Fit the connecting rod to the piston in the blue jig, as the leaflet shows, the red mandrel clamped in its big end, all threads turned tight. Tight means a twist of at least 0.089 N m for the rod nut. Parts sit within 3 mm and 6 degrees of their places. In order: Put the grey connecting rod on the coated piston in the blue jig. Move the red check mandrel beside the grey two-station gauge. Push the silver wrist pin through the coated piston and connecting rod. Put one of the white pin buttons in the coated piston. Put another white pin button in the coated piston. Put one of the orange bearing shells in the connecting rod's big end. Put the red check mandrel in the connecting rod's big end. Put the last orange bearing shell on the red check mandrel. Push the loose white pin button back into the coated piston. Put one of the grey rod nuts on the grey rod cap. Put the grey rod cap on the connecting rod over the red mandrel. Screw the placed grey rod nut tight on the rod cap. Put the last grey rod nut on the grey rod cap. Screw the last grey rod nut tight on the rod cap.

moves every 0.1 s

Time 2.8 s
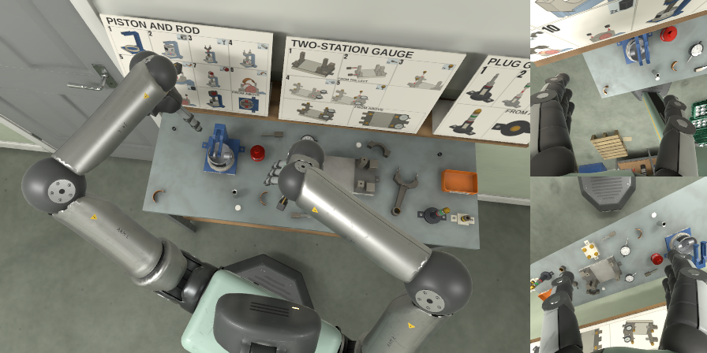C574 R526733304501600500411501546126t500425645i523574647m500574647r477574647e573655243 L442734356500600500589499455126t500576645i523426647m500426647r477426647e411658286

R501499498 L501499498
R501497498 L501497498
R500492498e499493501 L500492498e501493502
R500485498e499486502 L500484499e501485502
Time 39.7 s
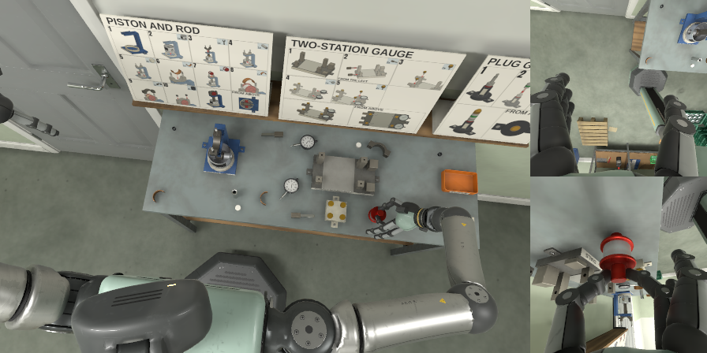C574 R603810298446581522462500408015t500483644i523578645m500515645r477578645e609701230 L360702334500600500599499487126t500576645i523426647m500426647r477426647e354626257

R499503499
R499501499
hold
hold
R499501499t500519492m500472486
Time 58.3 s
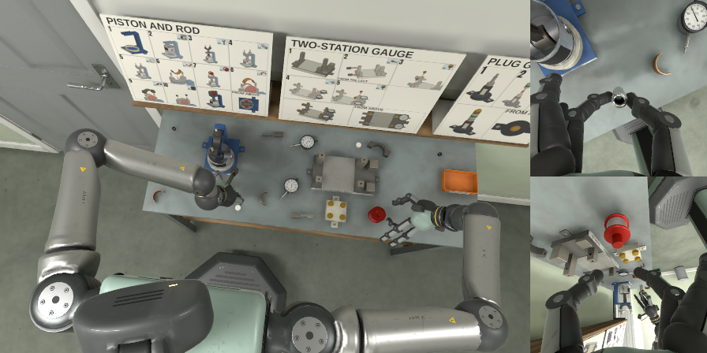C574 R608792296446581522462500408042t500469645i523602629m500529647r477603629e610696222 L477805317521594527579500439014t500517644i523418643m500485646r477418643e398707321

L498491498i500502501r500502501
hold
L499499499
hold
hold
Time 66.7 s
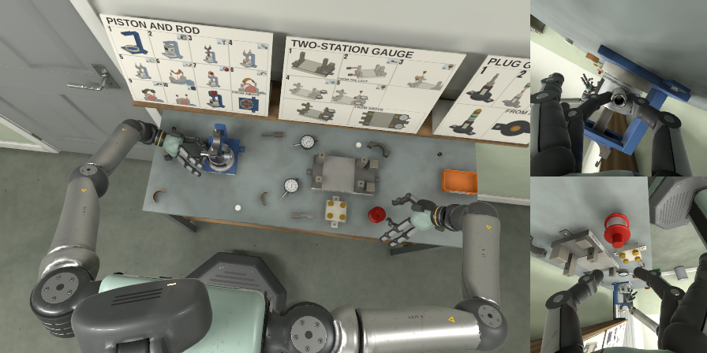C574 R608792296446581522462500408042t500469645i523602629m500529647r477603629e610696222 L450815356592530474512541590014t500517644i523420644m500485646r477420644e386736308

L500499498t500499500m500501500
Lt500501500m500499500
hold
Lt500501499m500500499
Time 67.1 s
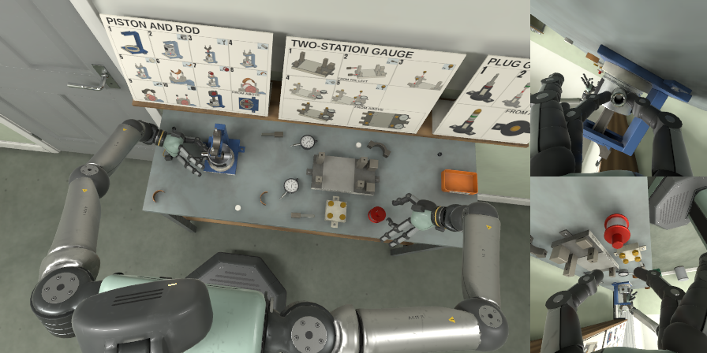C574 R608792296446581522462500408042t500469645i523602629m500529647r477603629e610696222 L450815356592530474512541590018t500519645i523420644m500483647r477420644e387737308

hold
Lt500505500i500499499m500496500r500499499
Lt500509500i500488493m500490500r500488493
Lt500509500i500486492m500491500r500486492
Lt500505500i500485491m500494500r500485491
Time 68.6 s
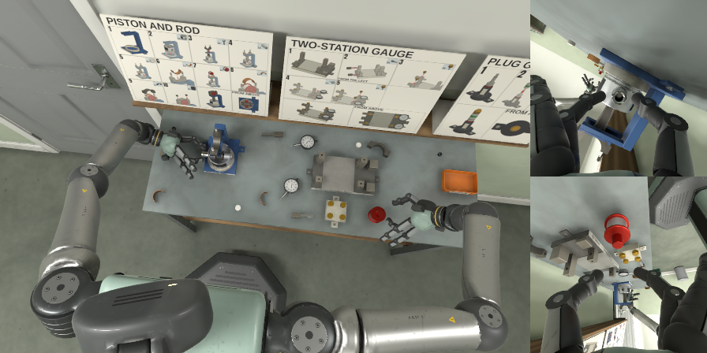C574 R608792296446581522462500408042t500469645i523602629m500529647r477603629e610696222 L446815356592530474512541590036t500528645i523401632m500474646r477401632e385736308

L487492485
L497492485
L505494489
L508497493
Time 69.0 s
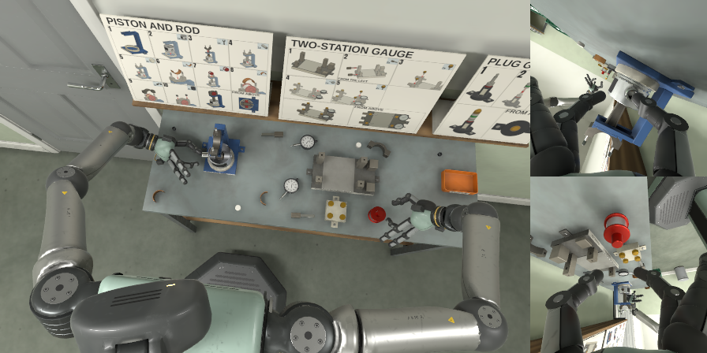C574 R608792296446581522462500408042t500469645i523602629m500529647r477603629e610696222 L444812351592530474512541590037t500529645i523397629m500474646r477397629e374733305

L510499496
L510499497t500498499
L511498496
L511498496t500496499
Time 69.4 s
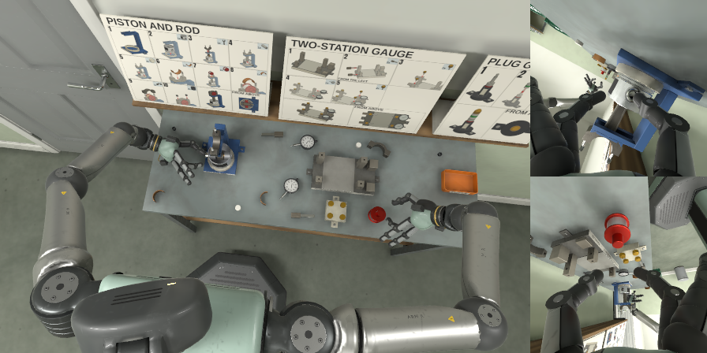C574 R608792296446581522462499408042t500469645i523602629m500529647r477603629e610696223 L447812351592531474512541590039t500530645i523397629m500474646r477397629e374734305

L510498496
L510498496t500494499
L509498495
Lt500494499
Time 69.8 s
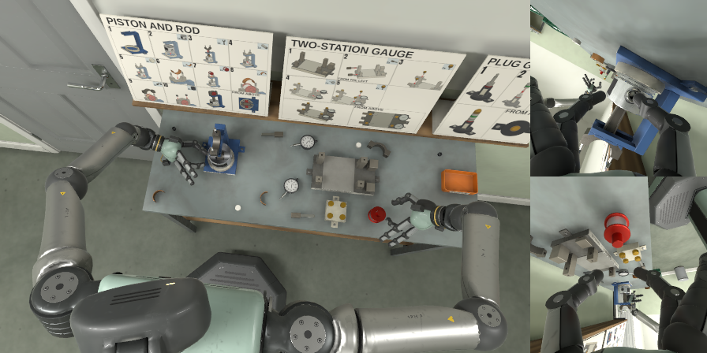C574 R607792296446581522462500408042t500469645i523602629m500529647r477603629e610696223 L449812351592531475510541591038t500530645i523397629m500474646r477397629e373734305

L504498495
L497498496t500493499
L488496499
L476493502
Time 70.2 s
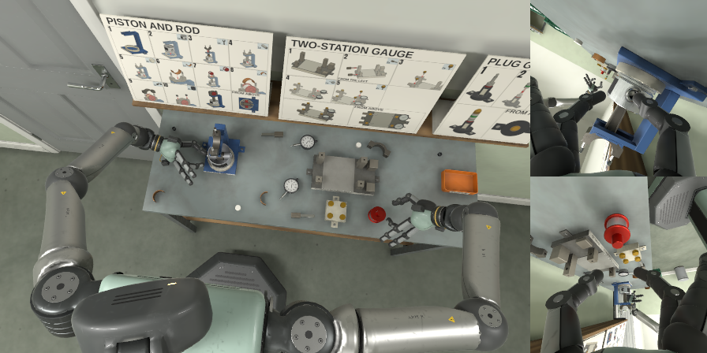C574 R608792296446581522462500408042t500469645i523602629m500529647r477603629e610696222 L447812351592530474512541590036t500528645i523397629m500474646r477397629e374733305

L472491505500501499500
L476493505t500501501
L486496503t500503501
L494497501t500504501
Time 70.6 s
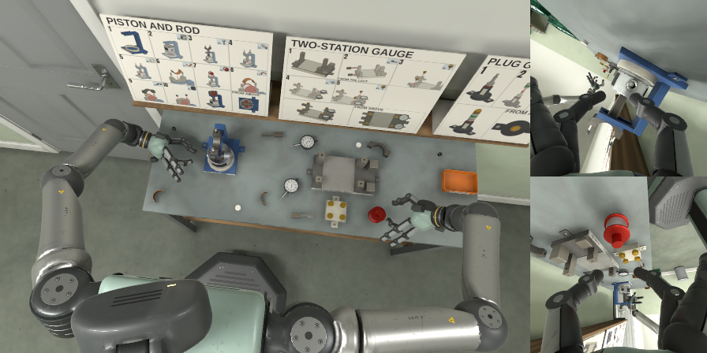C574 R608792296446581522462500408042t500469645i523602629m500529647r477603629e610696222 L438809353592530474513541590033t500524644i523397629m500474646r477397629e372731306

hold
hold
hold
hold
hold
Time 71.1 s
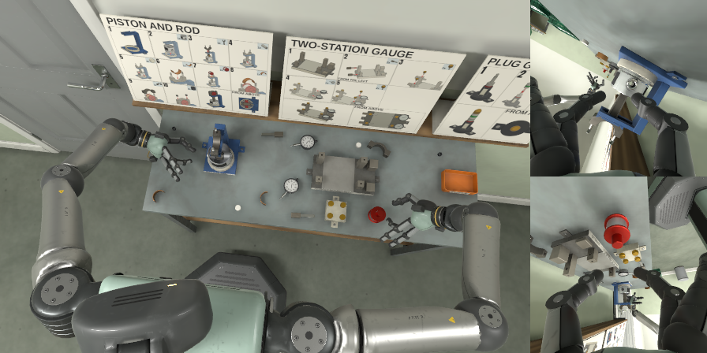C574 R608792296446581522462500408042t500469645i523602629m500529647r477603629e610696222 L438809353592530473513541590036t500527645i523397629m500474646r477397629e372731306

hold
L499500499
hold
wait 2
Rt500498501m500502500
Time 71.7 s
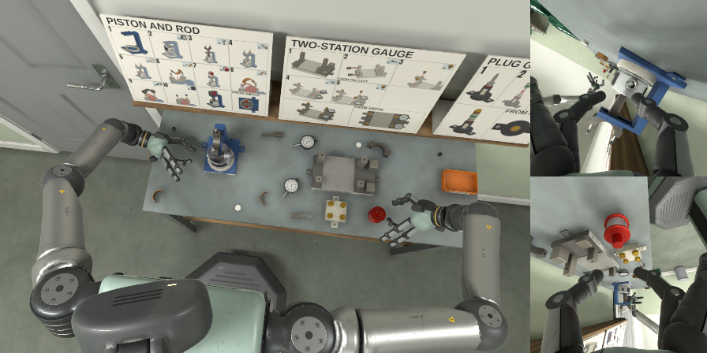C574 R608792296446581522462500408042t500469645i523602629m500529647r477603629e610696223 L438809353592530473513541590036t500527645i523397629m500474646r477397629e373731306

Rt500487504m500513503
Rt500475504m500529503
Rt500464501m500535501
Rt500467498m500533497
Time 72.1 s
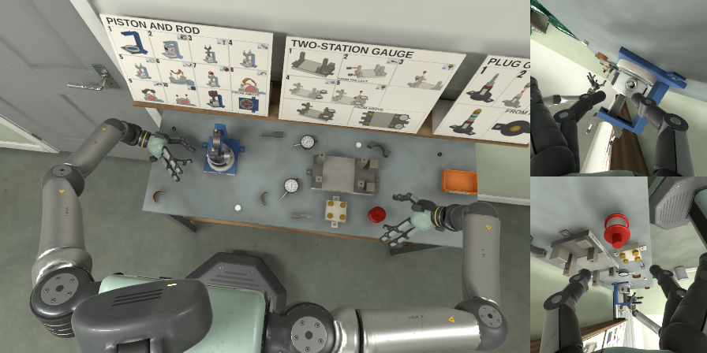C574 R608792296446581522462500408097t500444649i523602629m500559650r477603629e610696223 L438809353592530473513541590036t500527645i523397629m500474646r477397629e373731306

Rt500477497
hold
Rt500491497
Rt500495498
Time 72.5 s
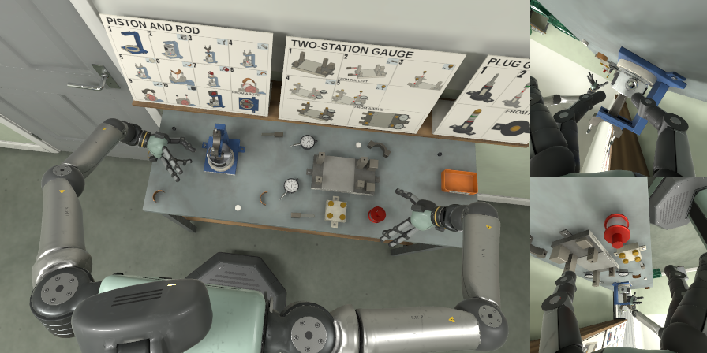C574 R608792296446581522462500408126t500426646i523602629m500573647r477603629e610696223 L438809353592530473513541590036t500527645i523397629m500474646r477397629e373731306

R497501502498501499500t500501499m500497500
R495507507492503498500t500506500m500493500
R497510517490508497500t500509500m500490500
R504509529492515494500t500510500m500489500 L499500500
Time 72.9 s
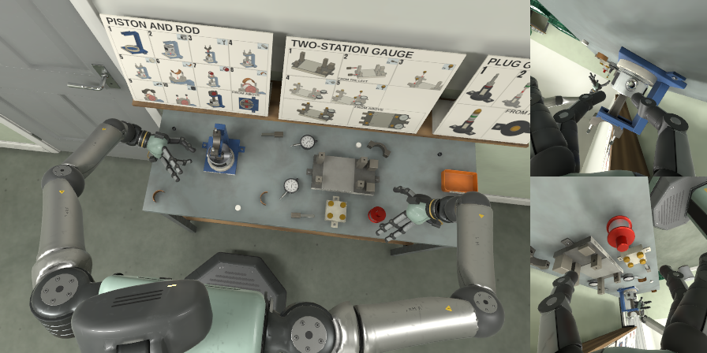C574 R607795302451585518453491412115t500432646i523602629m500565647r477603629e609697229 L438809353592530473513541590036t500527645i523397629m500474646r477397629e373731306

R513505538497521492500t500509499m500489499
R519501543503525491500t500508499m500489499
R524499546508527491500t500506500m500489500
R525498547510527491500t500506500m500489500
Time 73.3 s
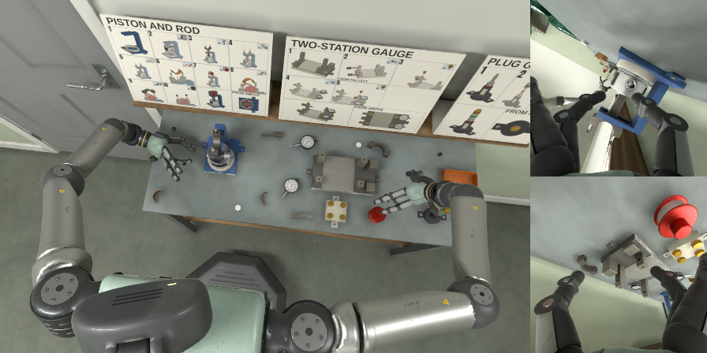C574 R618797322472589537424503435093t500441645i523602629m500552646r477603629e609698232 L438809353592530473513541590036t500527645i523397629m500474646r477397629e373731306

R525498548512528492500t500507500m500489498
R525499549513527494500t500508500m500488493
R525499549514527495500t500509499m500489488
R524499550516527495500t500509499m500489486e494510521
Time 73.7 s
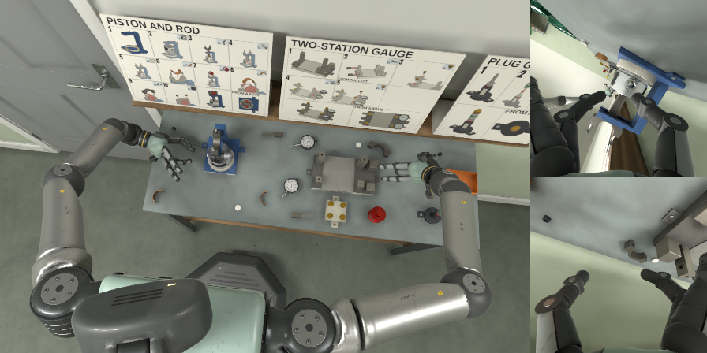C574 R628797341496583556407517467073t500448645i523602629m500538640r477603629e608702237 L438809353592530473513541590036t500527645i523397629m500474646r477397629e373731306

R512504548515524496500t500509496m500490490
R492510547513518497500t500509493m500490495
R474517538508512497500t500509491m500492499
R464517526t500510488m500496500
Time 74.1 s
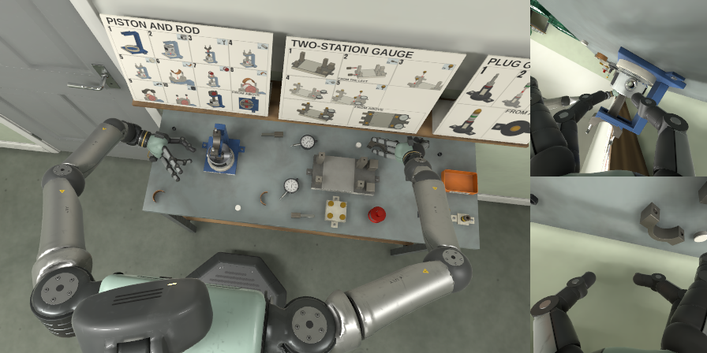C574 R625803363517572567403525498047t500461638i523602629m500525631r477603629e603708249 L438809354592530473513541590036t500527645i523397629m500474646r477397629e373731306

R466513515501502498500t500510490m500497500
R475510508t500510493
R485505504t500508497
Rt500507499
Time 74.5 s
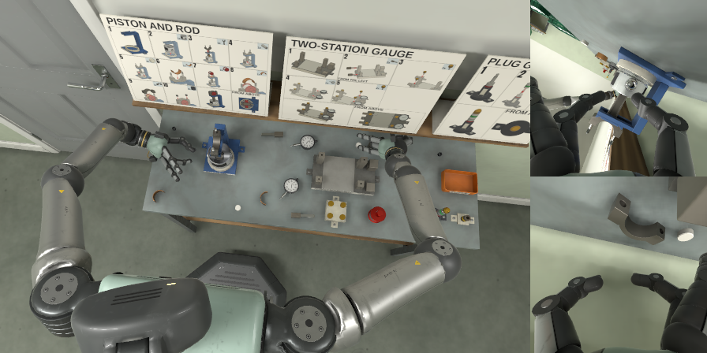C574 R616807367519571568403526500034t500472629i523602629m500523631r477603629e601712254 L437809353592530473513541590036t500527645i523397629m500474646r477397629e372731306

Rt500497502i500500501m500496498
Rt500503500m500499500
hold
R499499499i500499500
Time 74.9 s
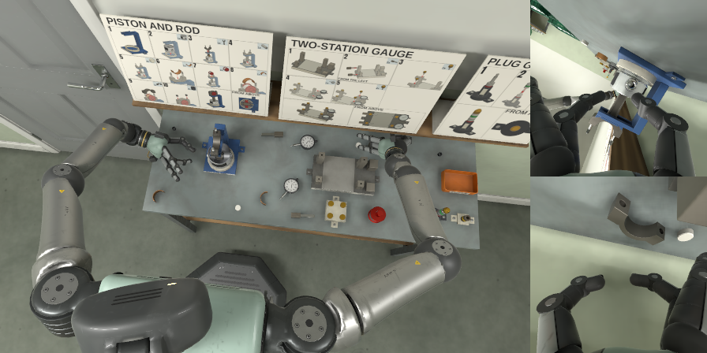C574 R616807367519571568403526499031t500474629i523601631m500522630r477603629e601712254 L438809353592530473513541590036t500527645i523397629m500474646r477397629e373731306

Ri500501499m500501500
Rt500501500i500503497m500501500
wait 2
R503499503499500494500
R507500506498500488500
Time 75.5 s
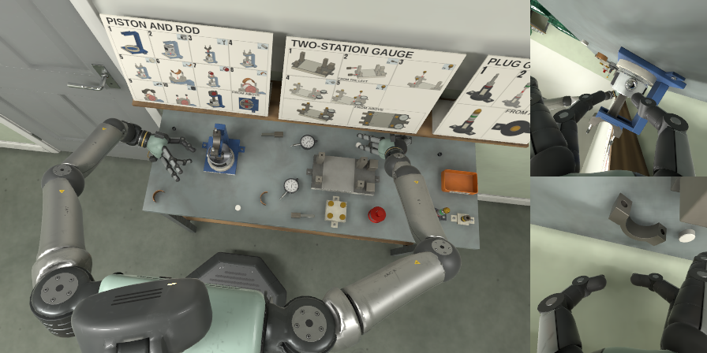C574 R617807367521571567404529499030t500475629i523600631m500523631r477603629e600712255 L438809353592530473513541590036t500527645i523397629m500474646r477397629e373731306

R507503508498501486500
R507507507498501487500
R504509504498501492500
R501509500
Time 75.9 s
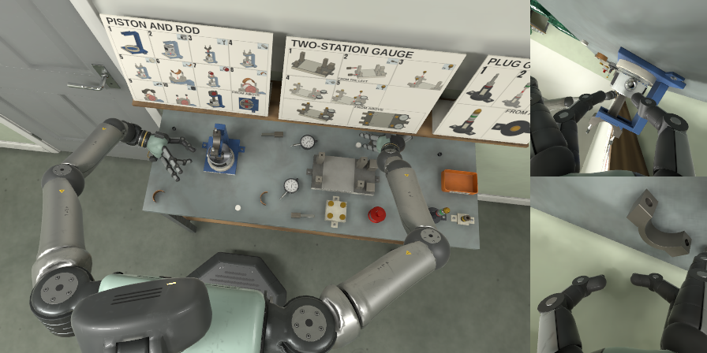C574 R620810370533569565411545499030t500475629i523600631m500523631r477603629e596715261 L437809354592530473513541590036t500527645i523397629m500474646r477397629e373731306

R500508499e493504510
R498506500
R497502502
R494502503499500501500
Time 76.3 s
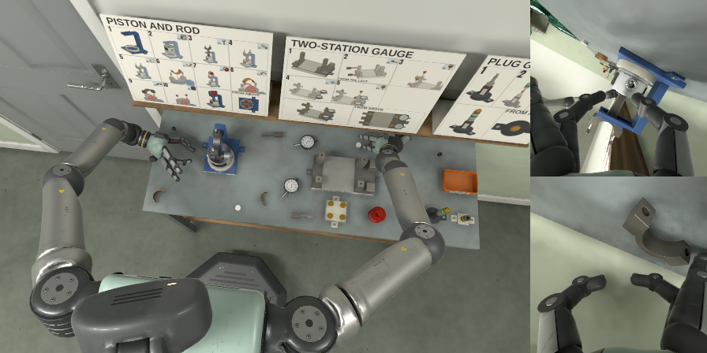C574 R620814371534569564411545499030t500475629i523600631m500523631r477603629e595716263 L437809353592530473513541590036t500527645i523397629m500474646r477397629e372731306

R490500504498500501500
R489500502498500501500
R489500501498500501500
R488500501497500502500
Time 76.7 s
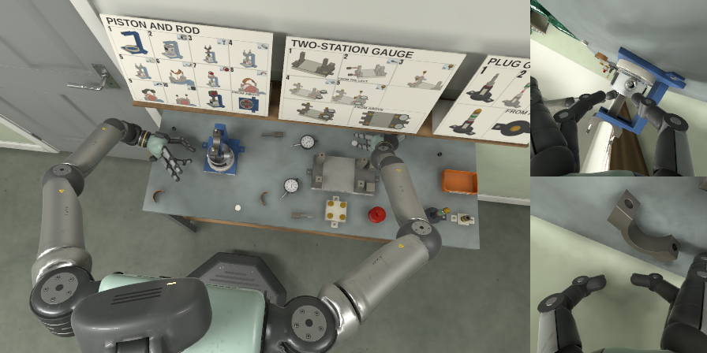C574 R616815372533571562410544497030t500475629i523600631m500523631r477603629e593716266 L437809354592530473513541590036t500527645i523397629m500474646r477397629e373731306

R488500502497500502500
R488500503497500501500
R488500503498500501500
R489500502498500502500
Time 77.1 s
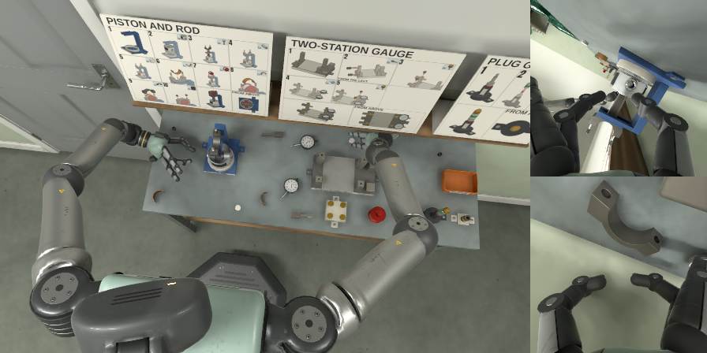C574 R611815374531574560409542496030t500475629i523600631m500523631r477603629e591716268 L437809353592530473513541590036t500527645i523397629m500474646r477397629e372731306

R488501501497500502500
R489499502
R495495500501499502500
R501491499504498503500
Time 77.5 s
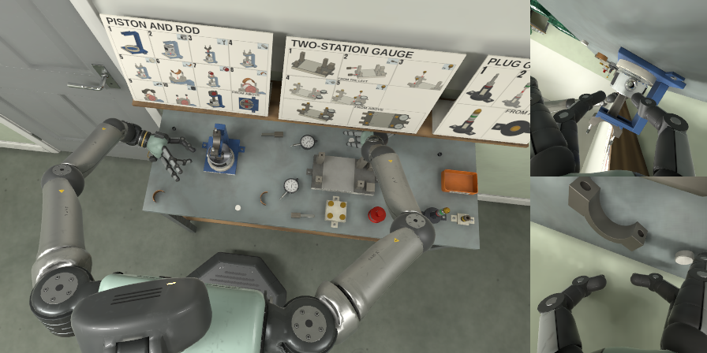C574 R607815375529576558408539494030t500475629i523600631m500523631r477603629e591716269 L437809354592530473513541590036t500527645i523397629m500474646r477397629e372731306

R505487497506498506500
R503486496507498508500
R503490497505499505500
hold
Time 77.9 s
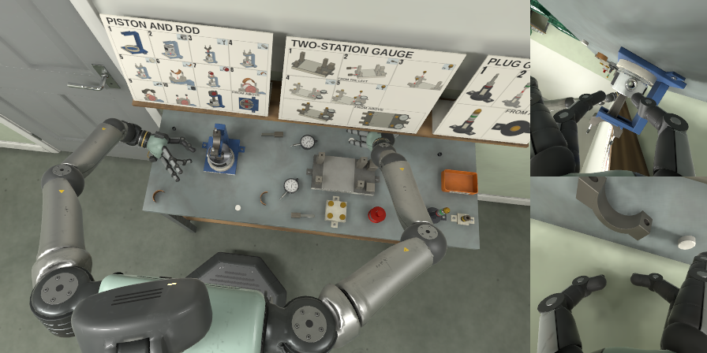C574 R609811374521573565405532495030t500475629i523600631m500523631r477603629e595715263 L437809353592530473513541590036t500527645i523397629m500474646r477397629e372731306

hold
hold
hold
R499498498
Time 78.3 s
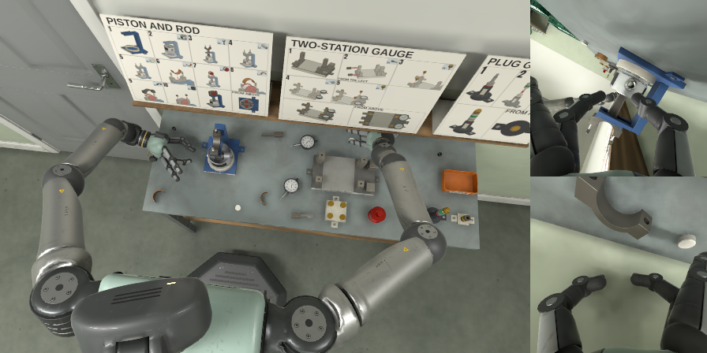C574 R608811375521573565405531495030t500475629i523600631m500523631r477603629e595715263 L437809354592530473513541590036t500527645i523397629m500474646r477397629e373731306

hold
R501498499
R506498502501501498500
R511498504501501496500
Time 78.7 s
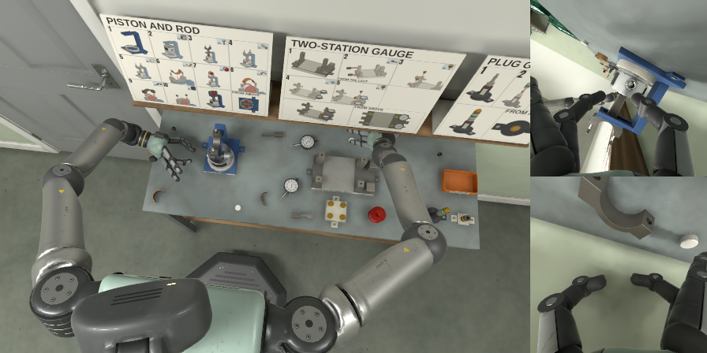C574 R610810375522572565405532496030t500475629i523600631m500523631r477603629e595715264 L437809353592530473513541590036t500527645i523397629m500474646r477397629e373731306

R514498505501502494500
R514499506501502494500
R509503504500502495500
R504506501499502497500
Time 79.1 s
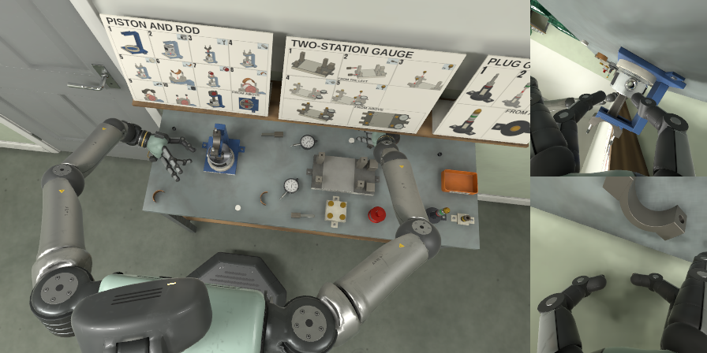C574 R616811377529570565408540499030t500475629i523600631m500523631r477603629e593717267 L438809354592530473513541590036t500527645i523397629m500474646r477397629e373731306

R500507500498501499500
R499507499498501500500
R496506499498501500500
R493504499
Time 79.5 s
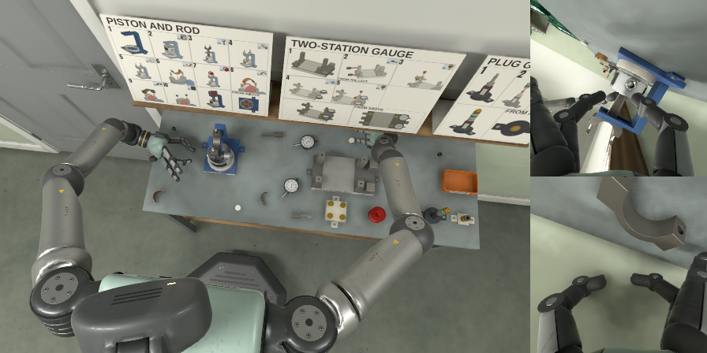C574 R616814378531571563409540499030t500475629i523600631m500523631r477603629e590719269 L437809354592530473513541590036t500527645i523397629m500474646r477397629e372731306

R491501499
R490499499
R490499499
R490499499
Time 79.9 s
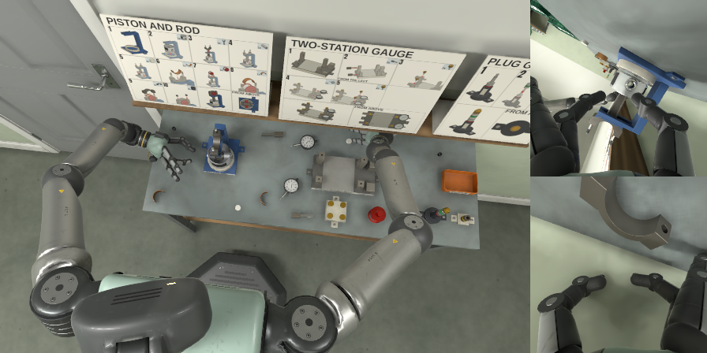C574 R612815378531572562409541499030t500475629i523600631m500523631r477603629e590719269 L437809353592530473513541590036t500527645i523397629m500474646r477397629e372731306

R489499499
R490498499
R495494498501500501500e500496502
R501489497502499502500
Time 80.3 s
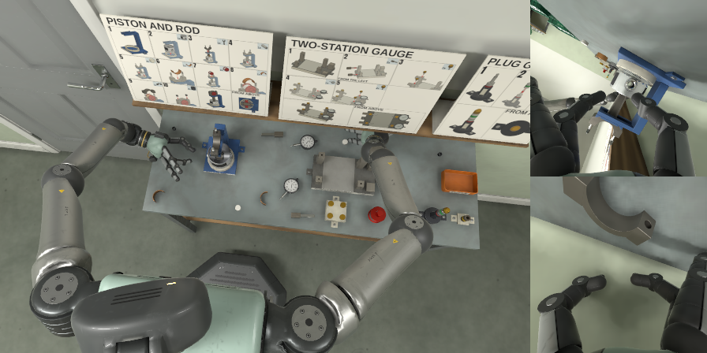C574 R608814378531572563408540499030t500475629i523600631m500523631r477603629e590718269 L437809354592530473513541590036t500527645i523397629m500474646r477397629e373731306

R503485496503498503500
R502484495503499504500
R500489496502499503500
hold
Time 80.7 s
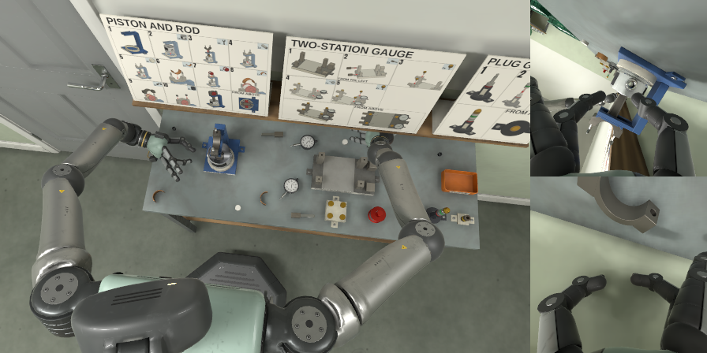C574 R609809376526571566407536499030t500475629i523600631m500523631r477603629e594715265 L438809353592530473513541590036t500527645i523397629m500474646r477397629e373731306

hold
hold
R493498496500502502500
R485496491500504505500
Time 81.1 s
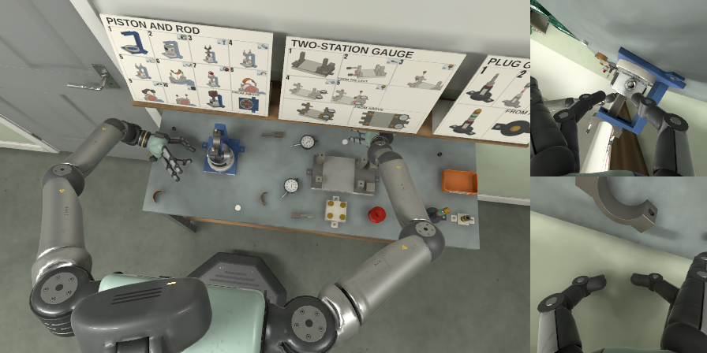C574 R608809376526571565406535500030t500475629i523600631m500523631r477603629e594715264 L438809354592530473513541590036t500527645i523397629m500474646r477397629e373731306

R476495487499505508500
R470494484498507509500
R467493482498508510500
R466494482498508511500
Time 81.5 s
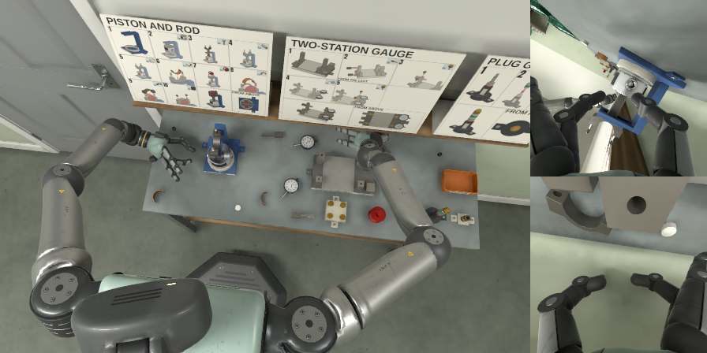C574 R596807370523575562403522509030t500475629i523600631m500523631r477603629e597713261 L437809353592530473513541590036t500527645i523397629m500474646r477397629e373731306

R468499484497509511500
R469504487495509511500e495501509
R475512492493509510500 Le508502503
R482518497493509509500
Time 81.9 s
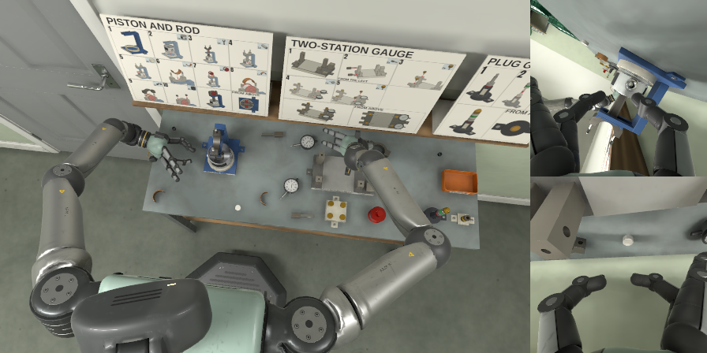C574 R583809364518582554403507521030t500475629i523600631m500523631r477603629e596714263 L437809353592530473513541590036t500527645i523397629m500474646r477397629e373731306

R488520499493508507500
R491515499494506505500
R495507499497503503500
R498501498499501501500
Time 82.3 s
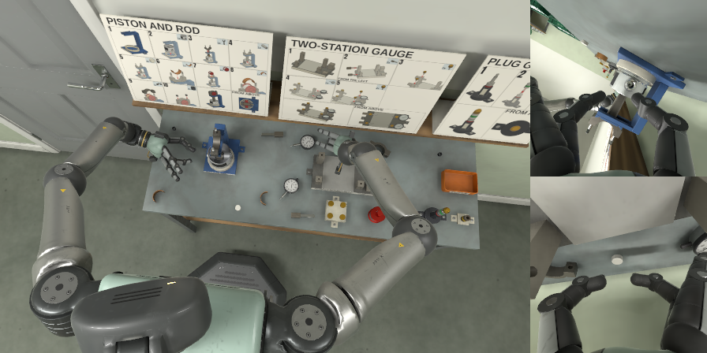C574 R579816364516588546405502530030t500475629i523600631m500523631r477603629e592717268 L437810354592530473513541590036t500527645i523397629m500474646r477397629e374731306

hold
hold
R500499500
hold
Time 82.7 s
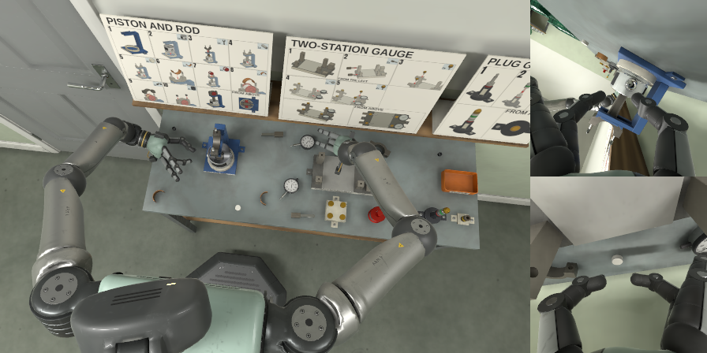C574 R579816364516588545405502530030t500475629i523600631m500523631r477603629e591717268 L437809353592530473513541590036t500527645i523397629m500474646r477397629e374731306

R500500500
R503504502499497502500
R505509506498494505500
R507514509498493506500
